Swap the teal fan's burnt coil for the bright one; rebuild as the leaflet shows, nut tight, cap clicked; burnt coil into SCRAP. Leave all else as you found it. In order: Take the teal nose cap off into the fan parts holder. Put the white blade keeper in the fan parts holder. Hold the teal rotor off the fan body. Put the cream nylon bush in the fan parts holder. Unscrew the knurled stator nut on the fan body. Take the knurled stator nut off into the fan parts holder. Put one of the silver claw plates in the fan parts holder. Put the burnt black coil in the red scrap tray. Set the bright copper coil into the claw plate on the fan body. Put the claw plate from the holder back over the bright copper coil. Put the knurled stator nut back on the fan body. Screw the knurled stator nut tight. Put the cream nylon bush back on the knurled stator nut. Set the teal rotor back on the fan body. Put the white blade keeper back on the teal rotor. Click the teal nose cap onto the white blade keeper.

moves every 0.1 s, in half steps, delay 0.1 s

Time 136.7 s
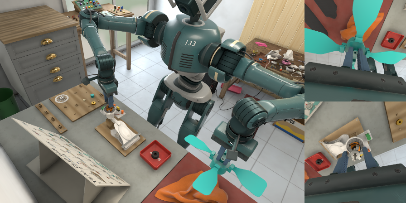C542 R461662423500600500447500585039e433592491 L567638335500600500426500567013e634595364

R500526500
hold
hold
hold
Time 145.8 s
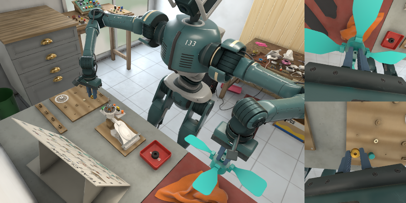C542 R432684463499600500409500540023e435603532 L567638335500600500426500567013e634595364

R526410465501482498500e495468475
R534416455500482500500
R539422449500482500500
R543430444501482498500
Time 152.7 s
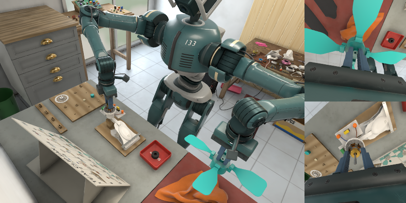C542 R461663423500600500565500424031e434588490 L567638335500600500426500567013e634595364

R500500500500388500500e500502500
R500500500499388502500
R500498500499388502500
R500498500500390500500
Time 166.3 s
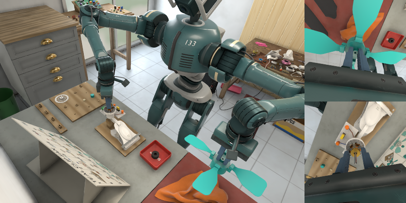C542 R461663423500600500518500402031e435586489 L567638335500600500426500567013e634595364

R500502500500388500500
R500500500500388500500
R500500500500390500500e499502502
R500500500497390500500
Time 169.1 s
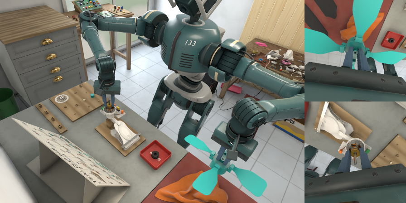C542 R461663423500600500400500496023e433593490 L567638335500600500426500567013e634595364

R500500500500508500500
R500500500501548498500
R500500500501588498500e501494498
R500500500501606498500
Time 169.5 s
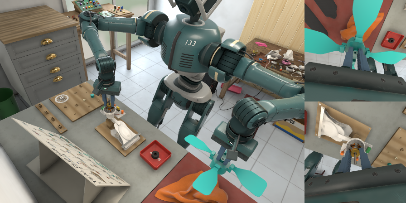C542 R461663423500600500402500520023e433593490 L567638335500600500426500567013e634595364

R500500500501610498500
R500500500500612500500
R500500500500612500500e500490503
R500500500500612500500
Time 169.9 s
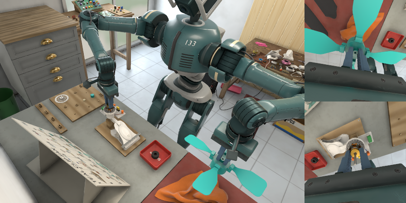C542 R461663423500600500458500591023e434592490 L567638335500600500426500567013e634595364

R500500500500610500500
R500500500500612500500
R500500500501612498500
R500500500501612498500e501492498
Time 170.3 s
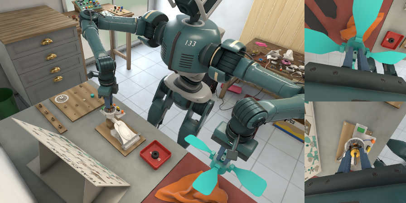C542 R461664423500600500539500592023e434591490 L567638335500600500426500567013e634595364

R500500500500610500500
R500500500500612500500
R500500500500612500500
R500500500501612498500e503490497
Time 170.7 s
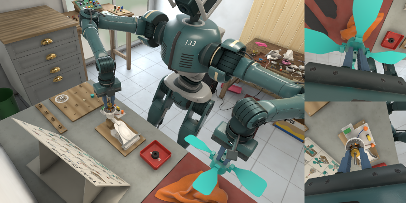C542 R461664423500600500590500543023e434590490 L567638335500600500426500567013e634595364

R500500500501610498500
R500500500501612498500
R500500500501612498500
R500500500500612500500
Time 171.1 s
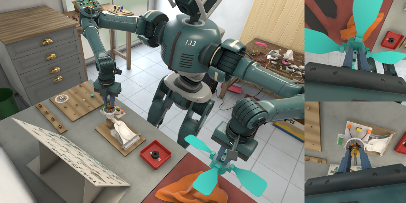C542 R461664423500600500588500453023e434589489 L567638335500600500426500567013e634595364

R500500500500612500500e502488501
R500500500500612500500
R500500500501612498500
R500500500501610498500
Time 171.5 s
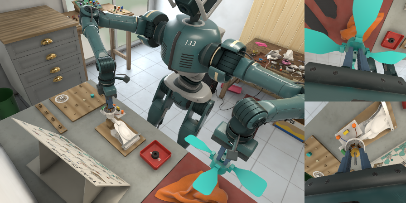C542 R461664423499600500534500406023e435587489 L567638335500600500426500567013e634595364

R500500500500612500500e502488501
R500500500500612500500
R500500500500604500500
R499500502500566500500
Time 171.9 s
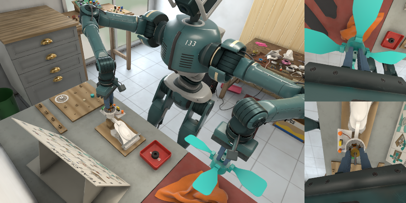C542 R461664423500600500454500411023e435585489 L567638335500600500426500567013e634595364

hold
R500500500500504500500
hold
hold
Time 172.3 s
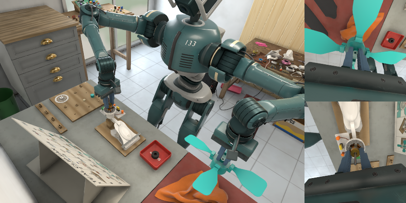C542 R461664423500600500437500422023e435585489 L567638335500600500426500567013e634595364

R499500502500500500510
R499500502500500500508
hold
hold
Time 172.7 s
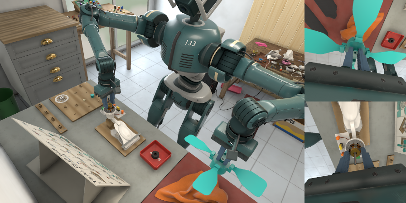C542 R461664423500600500437500422031e435585489 L567638335500600500426500567013e634595364

R501500498500492500500
R501500498500452500500
R500500500500412500500e499502502
R499500502500394500500
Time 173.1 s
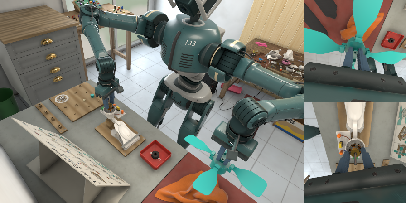C542 R461664423500600500458500409031e435586489 L567638335500600500426500567013e634595364

R500498500500390500500
R500500500500388500500
R500500500499388502500e499504502
R500500500497388500500
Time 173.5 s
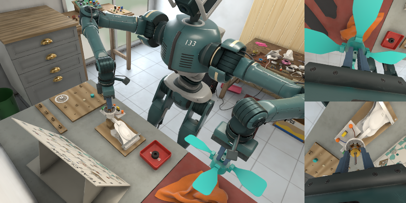C542 R461664423500600500538500407031e435587489 L567638335500600500426500567013e634595364

R500500500498388499500
R500500500500388500500
R500500500499388502500e500502500
R500500500499388502500
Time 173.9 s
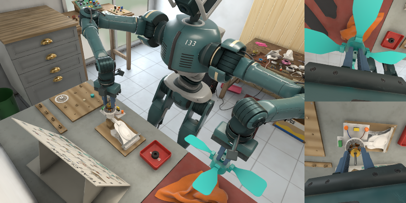C542 R461664423500600500594500466031e434589490 L567638335500600500426500567013e634595364

R500500500500388500500
R500500500500390500500
R500500500500390500500e499502502
R500500500499388502500
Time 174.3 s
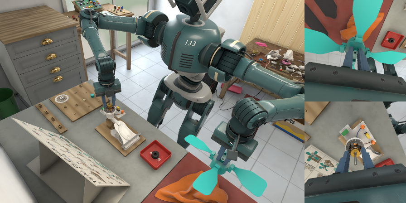C542 R461664423500600500589500547031e434590490 L567638335500600500426500567013e634595364

R500500500499388502500
R500500500500390500500
R500500500500388500500e500502500
R500500500500388500500
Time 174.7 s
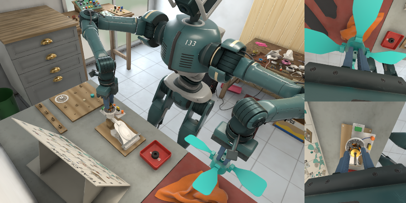C542 R461664423500600500525500597031e434591490 L567638335500600500426500567013e634595364

R500500500500390500500
R500500500500390500500e499502502
R500500500499388502500
R500500500499388502500
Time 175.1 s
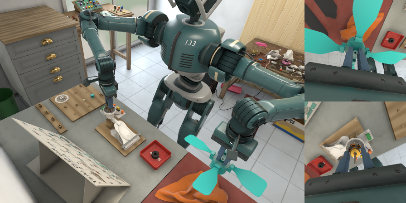C542 R461664423500600500445500583031e433592490 L567638335500600500426500567013e634595364

R500500500500390500500
R500500500500390500500e500502500
R500500500500396500500
R500500500500434500500
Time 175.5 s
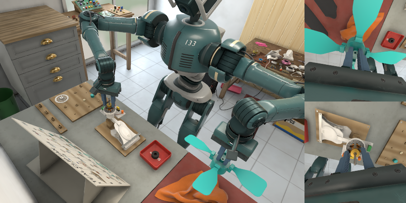C542 R461664423500600500400500507031e433593490 L567638335500600500426500567013e634595364

R500500500500476500500
R500500500
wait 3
R500500500500500500469
hold
